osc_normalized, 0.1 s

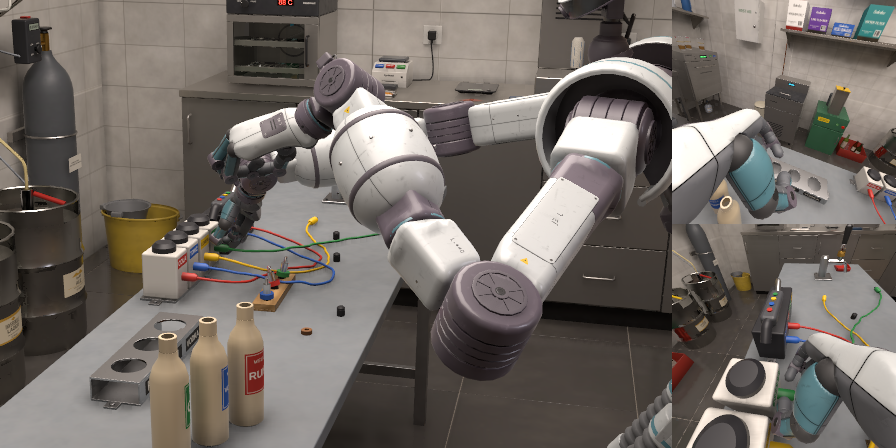R 999 -100 856, 44 27 -86, 11 -96 -24, 16, tips 23 32 133, 26 83 135, 9 54 92. L 602 416 1179, 47 -43 -77, -67 -74 1, 14, tips 24 -34 133, 26 -82 135, 9 -55 92. Base. Camera -270 1814 1586, 43 -86 -28, -89 -46 1

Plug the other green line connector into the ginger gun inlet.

[-0.038, -0.016, 0.096, 0.000, 0.000, 0.000, 0.77, 0.000, 0.000, 0.000, 0.000, 0.000, 0.000, 0.000, 0.000, 0.000, 0.000, 0.000, 0.000, 0.000, 0.000, 0.000, 0.77, 0.000, 0.000, 0.000, 0.000, 0.000, 0.000, 0.000, 0.000, 0.000, 0.000, 0.000, 0.000]
